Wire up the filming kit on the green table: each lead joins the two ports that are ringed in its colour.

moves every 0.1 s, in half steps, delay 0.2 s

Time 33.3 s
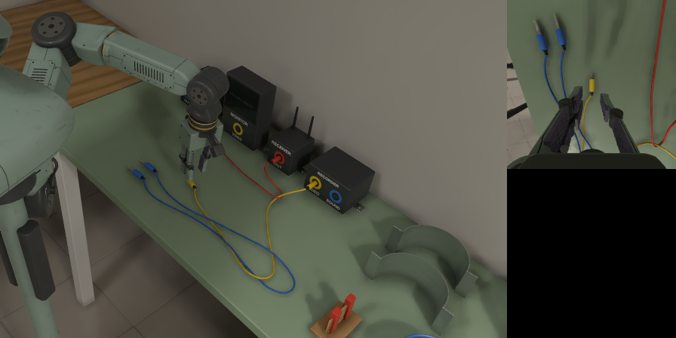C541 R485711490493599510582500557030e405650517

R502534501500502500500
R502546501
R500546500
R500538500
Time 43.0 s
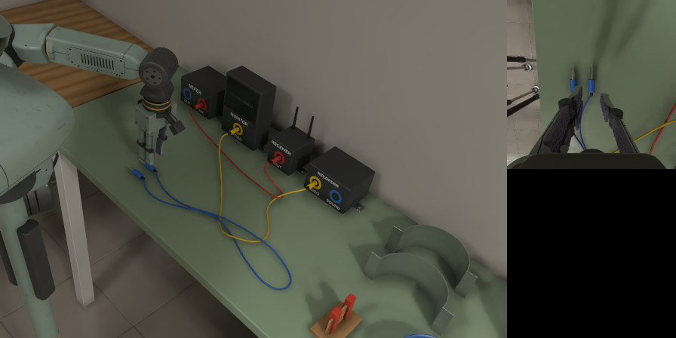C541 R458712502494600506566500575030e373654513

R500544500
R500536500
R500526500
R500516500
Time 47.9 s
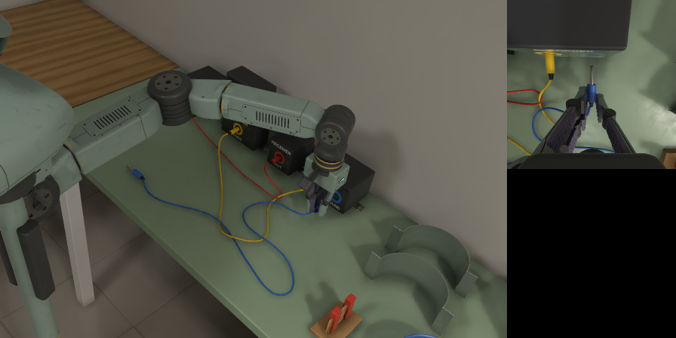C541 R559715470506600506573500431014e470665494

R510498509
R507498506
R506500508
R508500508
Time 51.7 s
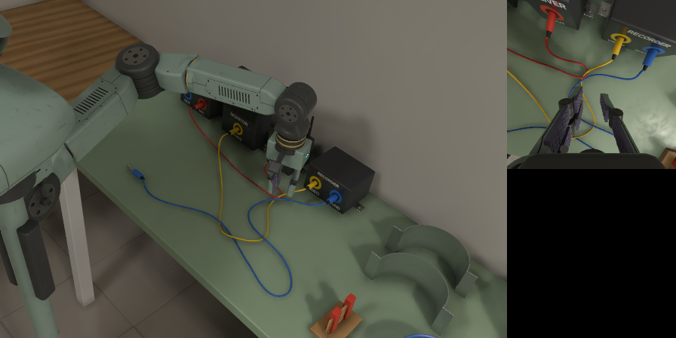C541 R537708477505600509589499455030e449658508

R385506526499442502500e402492530
R385506524499442502500
R387504524498442501500
R385504526499442502500
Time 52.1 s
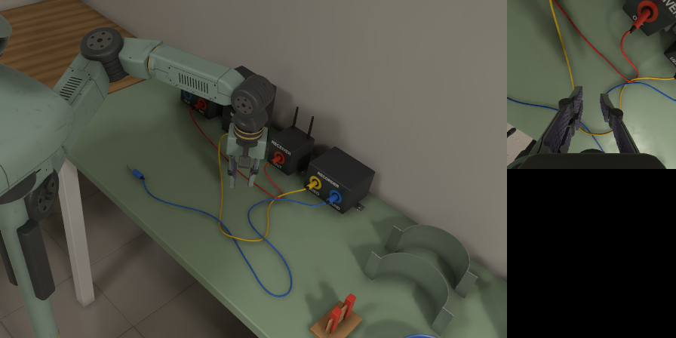C541 R510709482501600509600499498030e428655516

R385504526499444502500
R383506525499446502500
R381506524498448501500
R385506526498454501500
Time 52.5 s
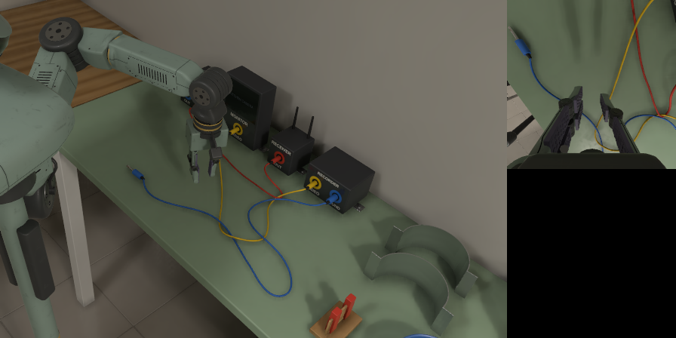C541 R487709487498600509593499537030e406653519

R394504522499460502500
R412504519499470502500
R425504514499478502500
R451502511499488502500
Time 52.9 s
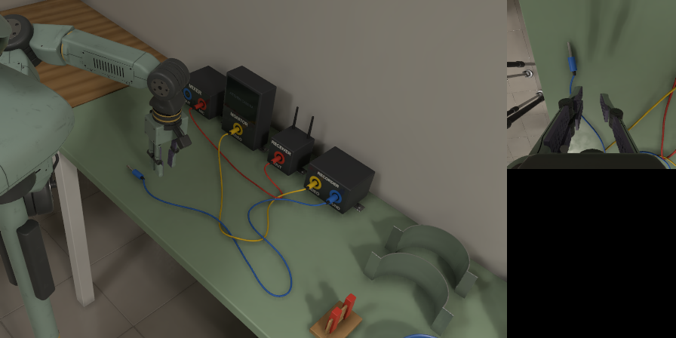C541 R464711492496600507576499565030e380653515

R471502508499492502500
R487500503
R496500501
hold
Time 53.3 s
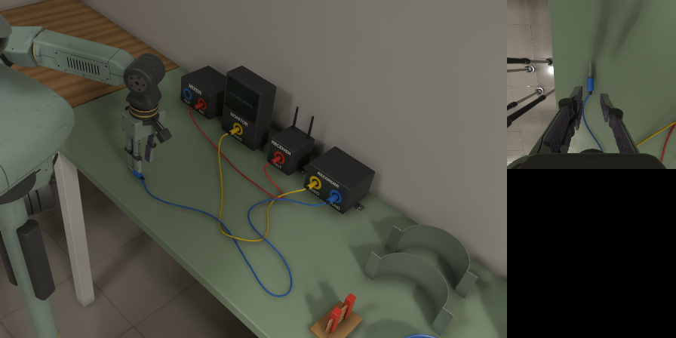C541 R452711495494600506568499573030e367655510

hold
R500510500
R500520500
R500534500
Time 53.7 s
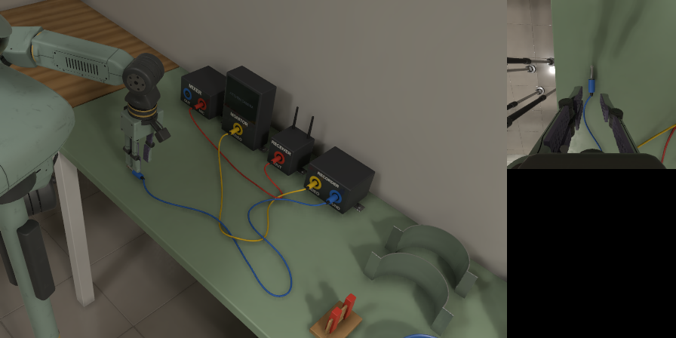C541 R452711495494600506567500574030e367655510

R500544500
R500544500
R500536500
R500524500
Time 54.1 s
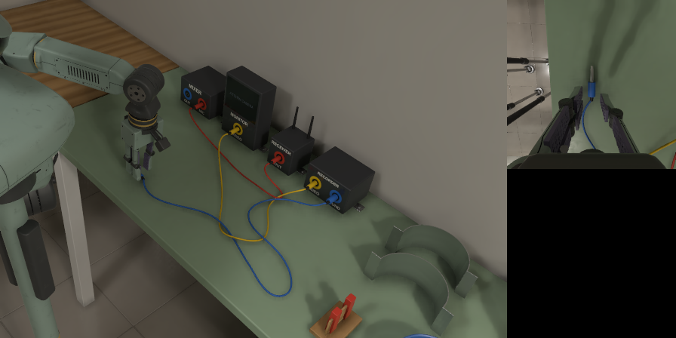C541 R452719495494600506567500574030e367657511

R500516500
R500508500
hold
hold
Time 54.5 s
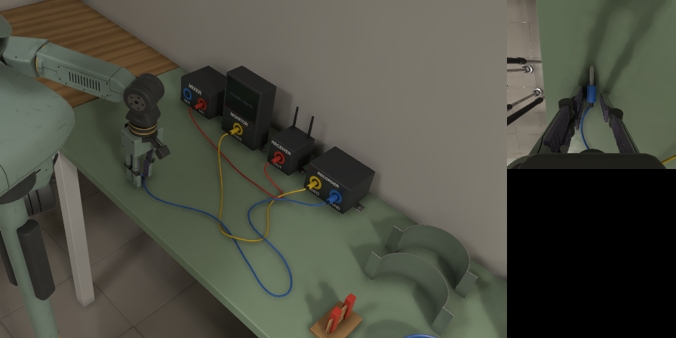C541 R452723495494600506567500574030e367660512

R500502500500500500470
hold
hold
hold
hold
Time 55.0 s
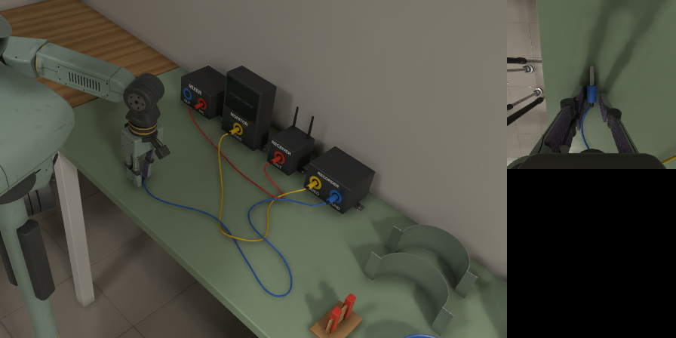C541 R451723495494600505568500574023e367660512

hold
hold
hold
R500496500
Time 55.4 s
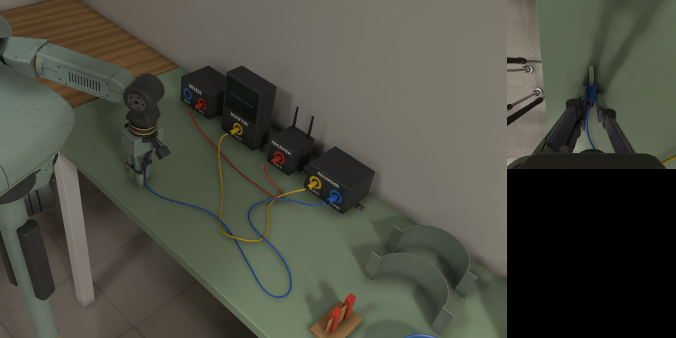C541 R452724495494600506568500574014e367660512

R500484500
R501464504500504500500
R501444511500514500500
R501438532500526500500
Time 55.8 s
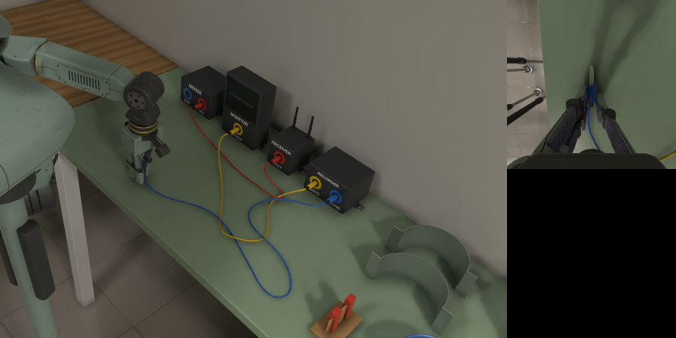C541 R452721495494600506568500574013e367659512

R501446556499538502500
R502466575499548502500
R504486580502552501500
R504496582502554501500e492504498
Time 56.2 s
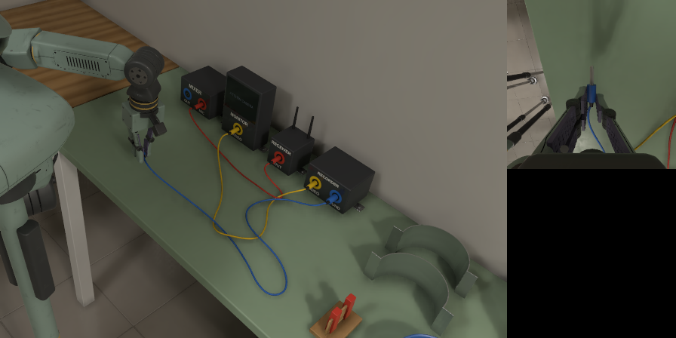C541 R452710503495600506582500558013e366658511

R503500578502554501500e493498496
R503500576502554499500e494512500
R504502574501554498500
R504500574500556500500
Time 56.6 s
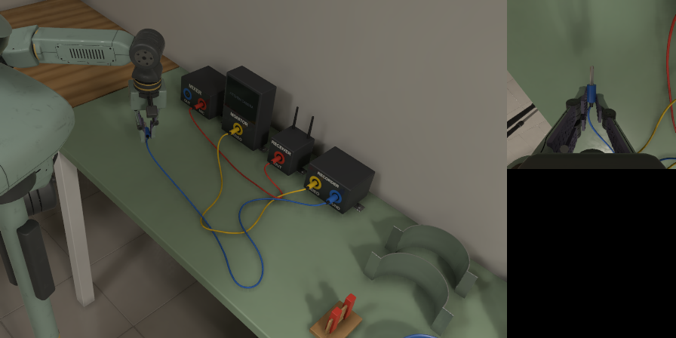C541 R453709520498600508597500522013e365660511

R504500574502556501500
R504500574502556501500
R503500576502554501500
R505502578502554499500
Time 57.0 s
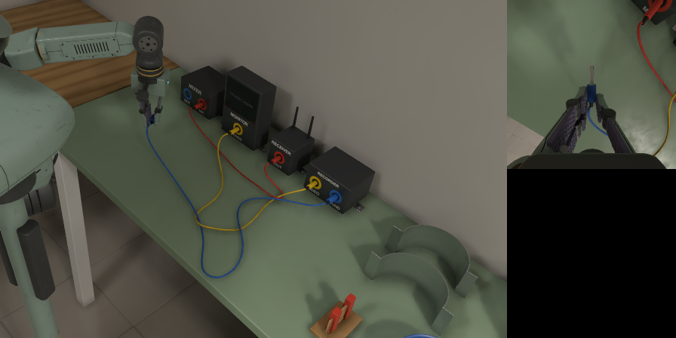C541 R453709533501600508599500488013e365666513

R506502581502554499500
R508506583502550501500
R515514579502542501500
R520522570502532501500
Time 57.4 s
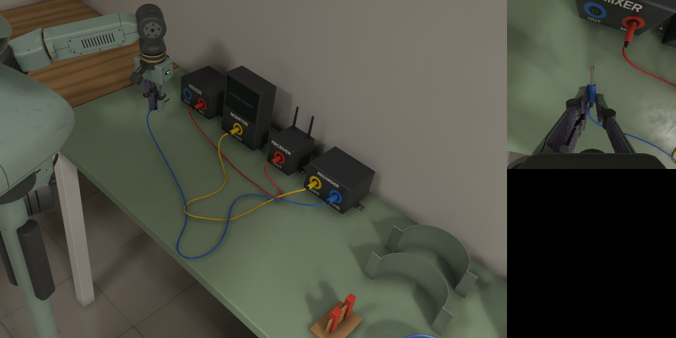C541 R454709552505600507585500447013e369670515

R524526555502520499500
R523524536
R517518519
R509512511500500500500
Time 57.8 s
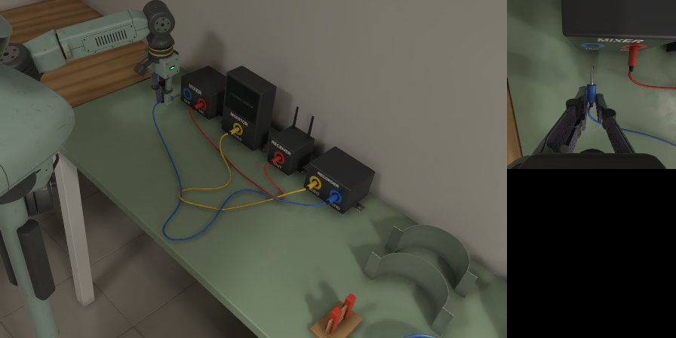C541 R458714565506600506573500432013e377672519

hold
hold
hold
hold
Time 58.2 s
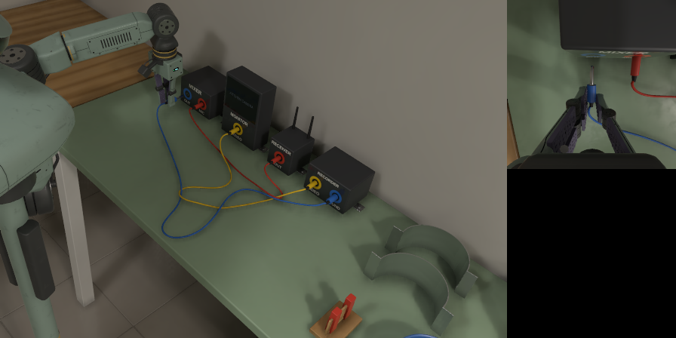C541 R460716567506600506573500431013e379674520

hold
R507498506
R513498512
R515500513
R510500509
R507498506
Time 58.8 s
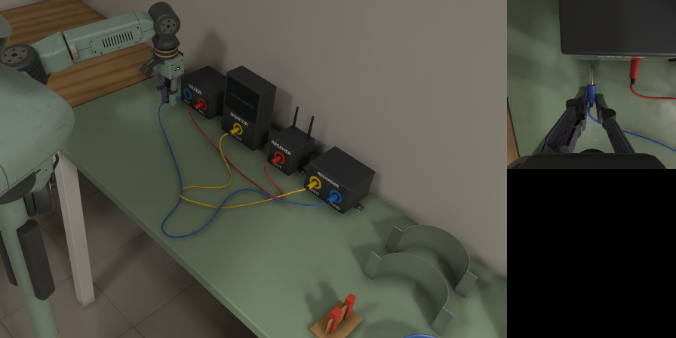C541 R461715568506600506573500431013e381673520

R506500508
R508500508
R510500509
R511500512
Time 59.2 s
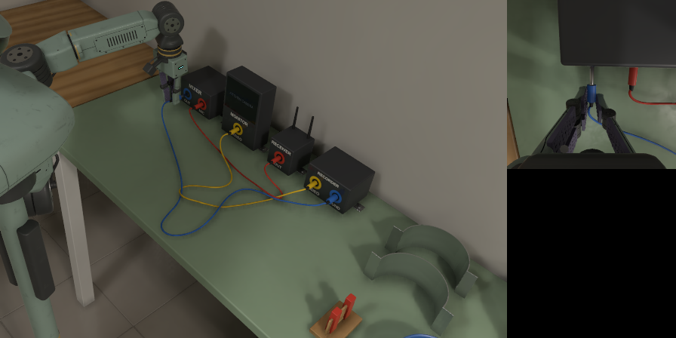C541 R463715570506600506573500431013e383673521

R511500512
R511500512
R513500512502500499500
R513500514
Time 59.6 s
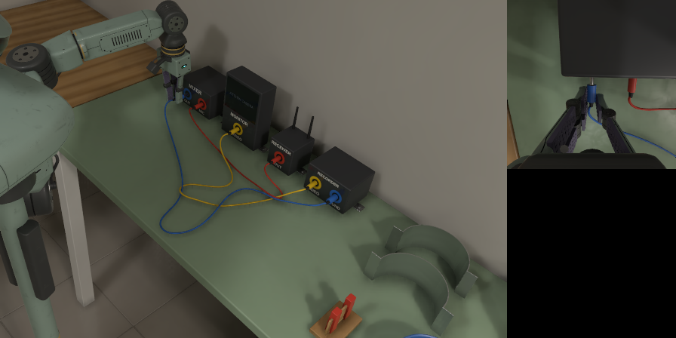C541 R465715572506600506573500432013e386673521

R513500514
R517500515503500497500
R515500515
R513500512505500497500
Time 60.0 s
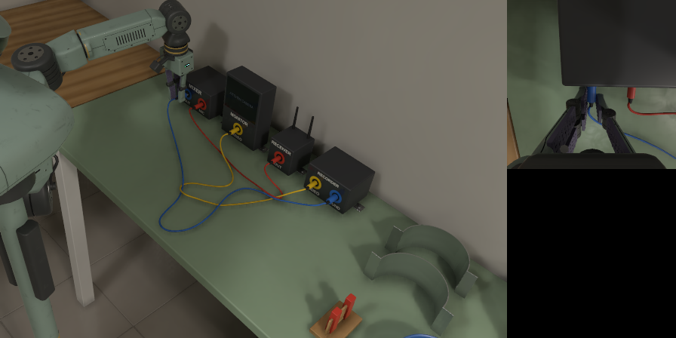C541 R467715574506600506573500431013e389673522

R511500512505500497500
hold
hold
R505500505502500499500
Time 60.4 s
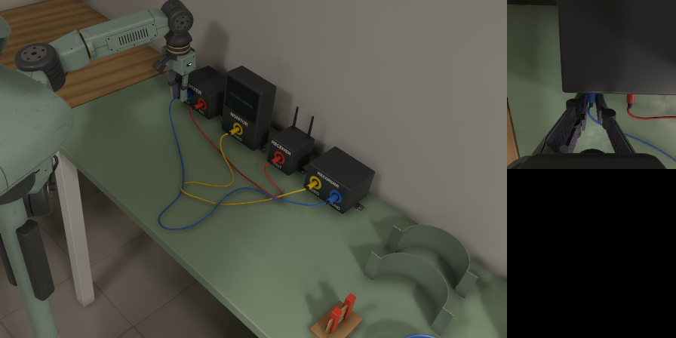C541 R468715575506600506573500432013e391673522

R502498501500500500500
R499498498
R497500497
hold
hold
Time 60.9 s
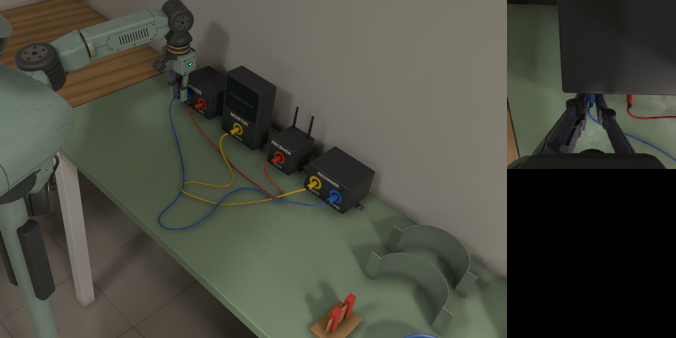C541 R468715575505600506573500432013e391672522

R501498498498500499527
hold
R493490494
R485482485
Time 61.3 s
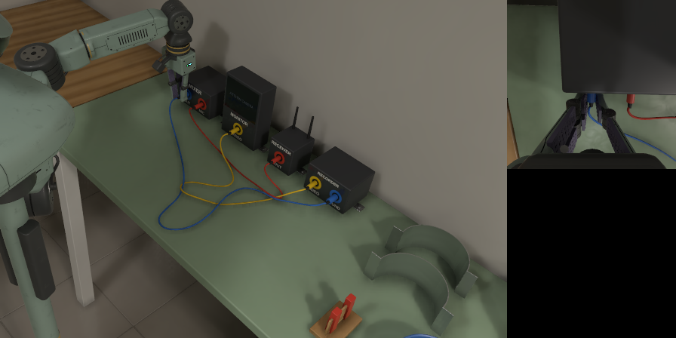C541 R468715575506600506573500432014e390673522

R473464471
R461448460
R450432450
R440424441e435454471
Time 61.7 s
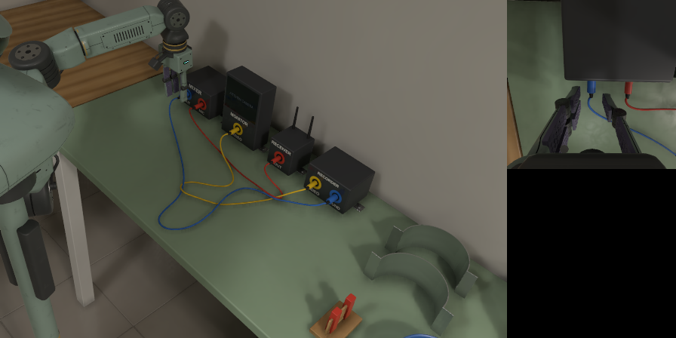C541 R465712572506600506573500432041e387671521

R437424436e432440462
R436422434499500502500
R442428440
R447436445
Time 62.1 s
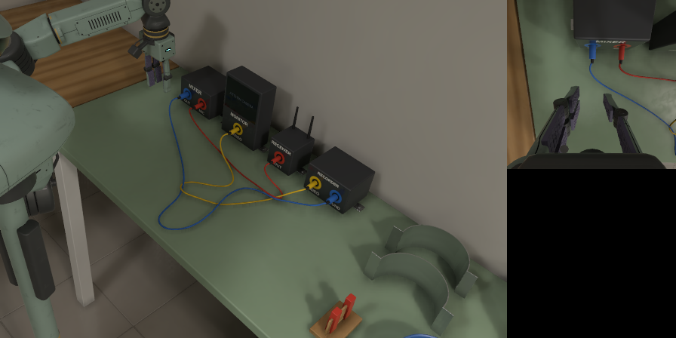C541 R454697560506600507573500432041e373662515

R455448454
R465458463
R476470475
R485482485
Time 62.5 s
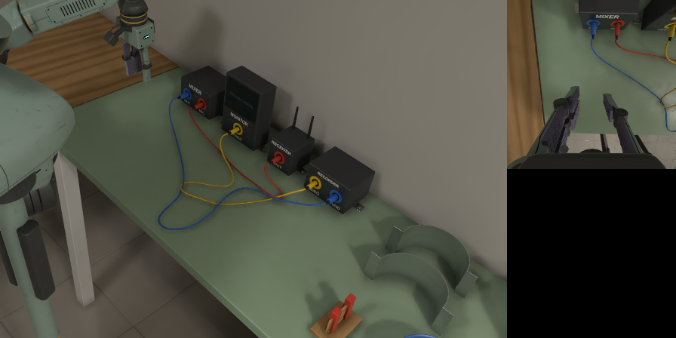C541 R444685550506600507573501432041e363655508

hold
hold
R500500500
hold
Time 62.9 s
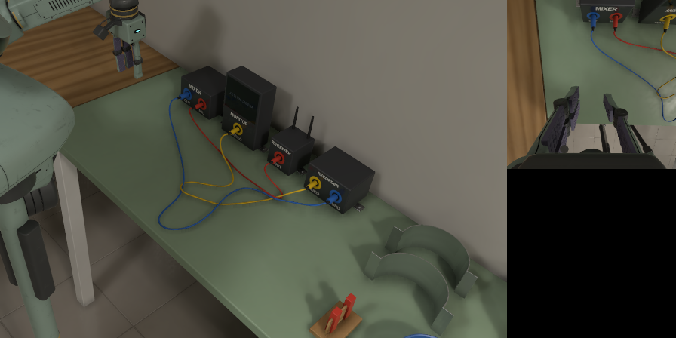C541 R439679545506600507573500432041e360653506

hold
hold
hold
hold
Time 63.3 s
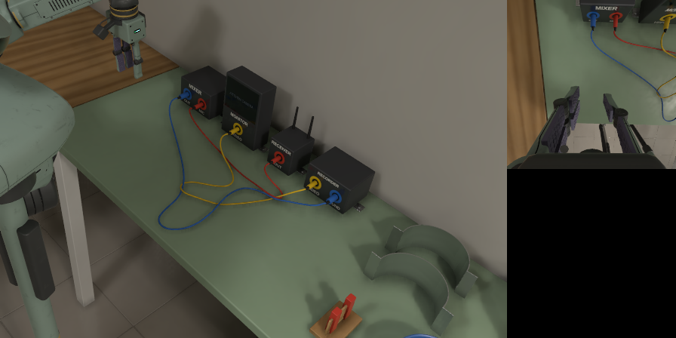C541 R439679545505600506573500432041e360653506

hold
hold
hold
hold
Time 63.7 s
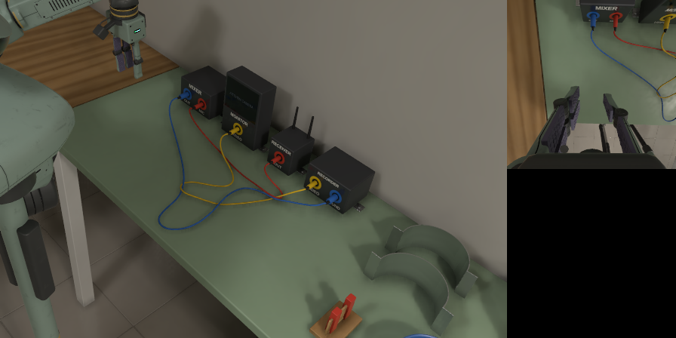C541 R439679545505600506573500432041e360653506

done
